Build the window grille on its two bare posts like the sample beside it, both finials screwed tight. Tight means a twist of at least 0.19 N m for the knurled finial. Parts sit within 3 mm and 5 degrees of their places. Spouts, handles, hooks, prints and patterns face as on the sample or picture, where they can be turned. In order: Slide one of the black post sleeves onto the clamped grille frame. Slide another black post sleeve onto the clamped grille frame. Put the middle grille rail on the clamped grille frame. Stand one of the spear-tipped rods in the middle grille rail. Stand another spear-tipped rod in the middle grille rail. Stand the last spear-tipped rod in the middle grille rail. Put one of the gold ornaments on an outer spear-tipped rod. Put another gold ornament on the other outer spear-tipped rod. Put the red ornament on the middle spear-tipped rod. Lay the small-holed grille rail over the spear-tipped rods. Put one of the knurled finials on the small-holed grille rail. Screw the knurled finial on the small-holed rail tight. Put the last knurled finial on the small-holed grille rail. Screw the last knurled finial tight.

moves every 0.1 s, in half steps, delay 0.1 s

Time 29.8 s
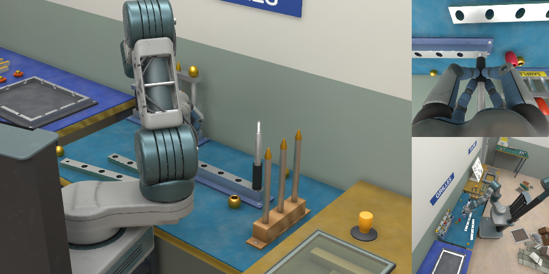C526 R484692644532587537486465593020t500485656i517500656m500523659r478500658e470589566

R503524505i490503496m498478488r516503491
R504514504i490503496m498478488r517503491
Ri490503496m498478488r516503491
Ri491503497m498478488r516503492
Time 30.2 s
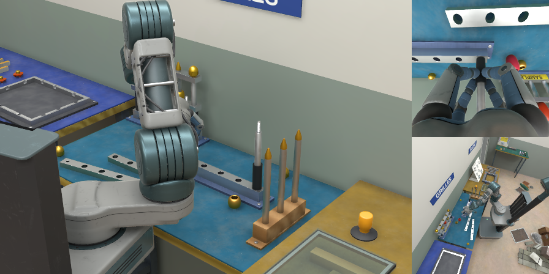C526 R484696644532587538486465593020t500485656i517500656m500523659r478500658e469591568

Ri491504497m498478488r516504492
Rt500507498i493503498m498483492r513503494
R504506504t500502499i498501499m499494497r504501498
Rt500499500i501500500m500501500r499500500
R503504505t500497500i503500500m500503500r497500500
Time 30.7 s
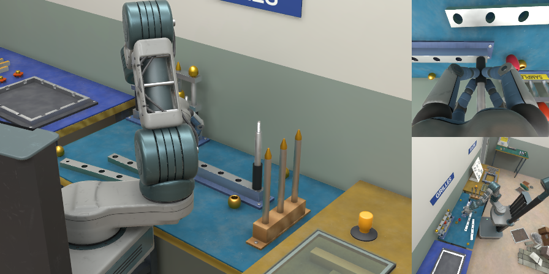C526 R484696644532587538486465593021t500484656i518500656m500525659r477500658e469591568

R502500504t500495500i505500500m500504499r495500499
R496490497t500482501i516500501m500512498r487500499
R490476489t500480501i519500501m500508499r491500500
R481462480498500501500t500488501i511500501m500504499r495500500
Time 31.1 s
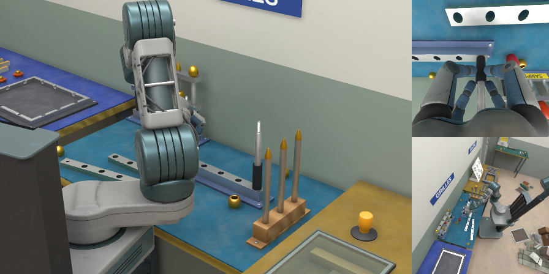C526 R483694644532587538486464592041t500472657i528500657m500532658r469500658e469590568

R471454474496500504500t500495500i505500500m500503499r497500499
R464456469488500508500t500498500i502500500m500503500r496500500
R455464464482500513500m500503500
R442484469479500517500r498500500
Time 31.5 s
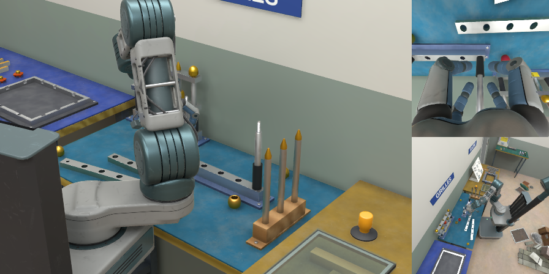C526 R477685638528590534487469594055t500463657i536500657m500536658r464500657e470586560

R429504475478500518500
R419522480479498517500
R416534484481498516500
R425538493481498516500
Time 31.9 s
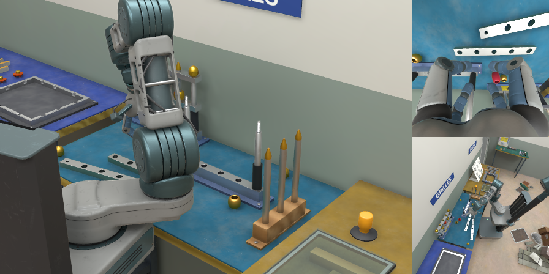C526 R461687632517596520489481598056t500462657i537500657m500537658r463500657e469586560

R442538509481498516500
R474538533481498516500
R504538554483498515500
R534538564486498512500
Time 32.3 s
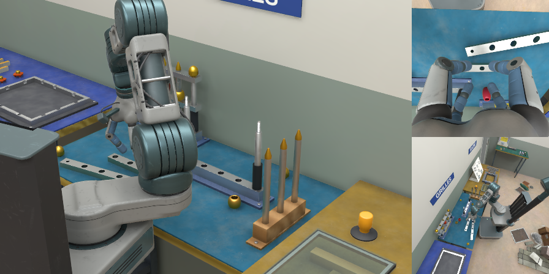C526 R452695635506600507490494599056t500462657i537500657m500537658r463500657e466590572

R548538565491498509500
R548532556496498506500
R541524542497500504500
R523512524
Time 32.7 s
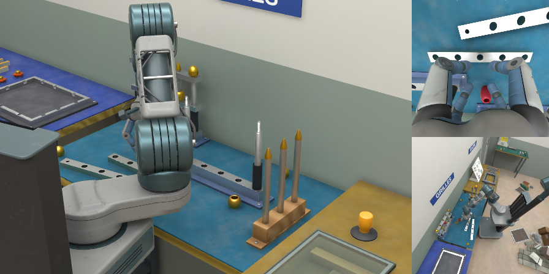C526 R461703648500600500489500599056t500462657i537500657m500537658r463500657e469597587

hold
hold
hold
R483516479
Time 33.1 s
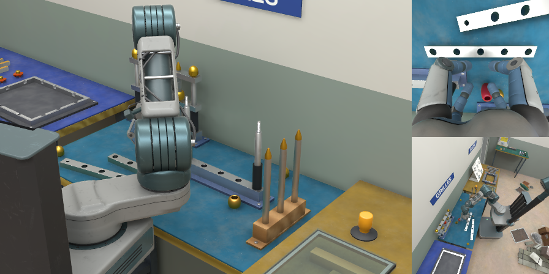C526 R462704650500600500489500599056t500462657i537500657m500537658r463500657e470599590

R469530460
R467542456e487508487
R474546466t500505500i496500500m500495500r505500500
R483542479
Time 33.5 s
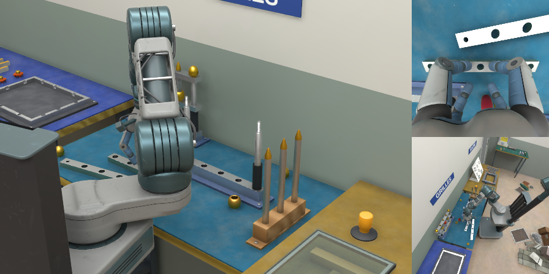C526 R457711643501600500489500599056t500462657i537500657m500537658r463500657e468599588

R491530491t500505500i496500500m500495500r505500500
R498516496t500505500i496500500m500495500r505500500
Rt500505500i496500500m500495500r505500500
Rt500500499i496500500m500499500r499500500
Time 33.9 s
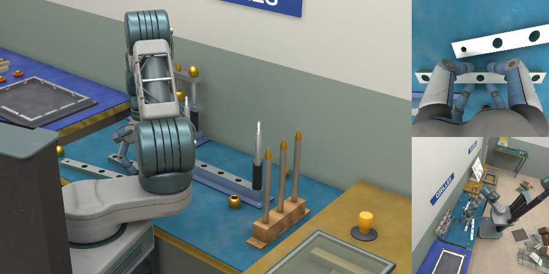C526 R455716641500600500489500599044t500469658i532500657m500532658r468500658e466602589

Rt500504499i495500499m500494498r506500498
Rt500512496i484500494m500482493r518500493
R500500500t500519492i474500487m500472486r528500486
Rt500520490i472500485m500469484r530500484
Rt500519491m500471485r529500485
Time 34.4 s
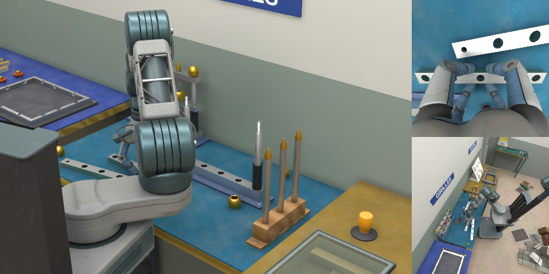C526 R455716641500600500489500599039t500471657i529500657m500529657r471500657e466602589

hold
Ri474500487
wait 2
R502472495
R506444486
R515426472
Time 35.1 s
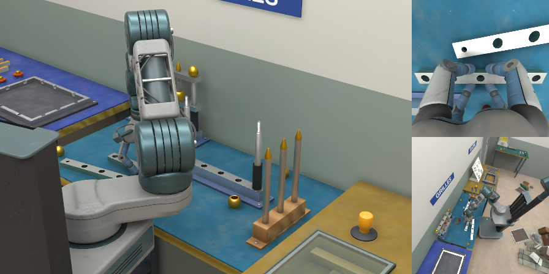C526 R455714640500600500489500599038t500472656i529500656m500529657r471500657e467601588

R525420461
R537420453
R545420451
R553420458498502501500
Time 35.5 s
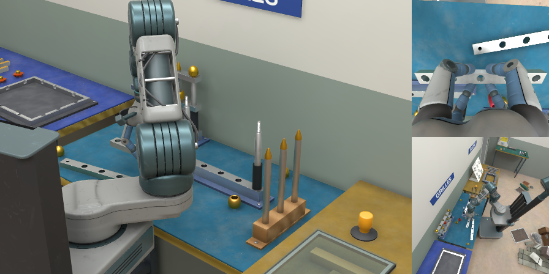C526 R460698633500600501489499599038t500472656i529500656m500529657r471500657e471591574

R559422466
R567422478500502500500
R570422488
R571420498
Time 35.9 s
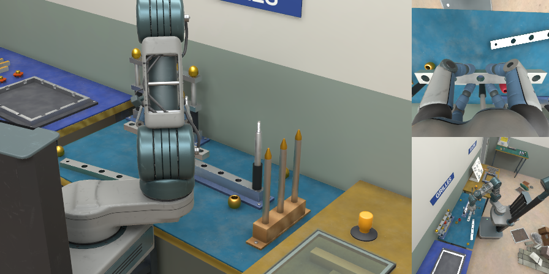C526 R473681625500600501490499599038t500472656i529500656m500529657r471500657e477585560

R570422505497502499500
R572424509
R573428508
R577444506500502500500t500518492m499471485
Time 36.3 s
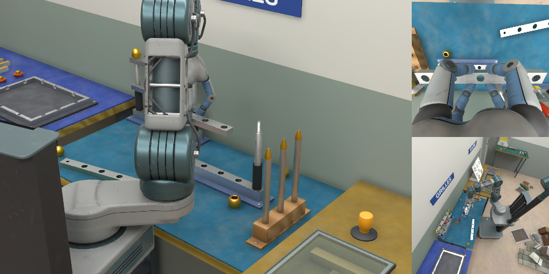C526 R488665626500600500491500600038t500472656i529500656m500529657r471500657e480584555

R576462505e521512507
R568486502
R555504497
R530506498m499471485
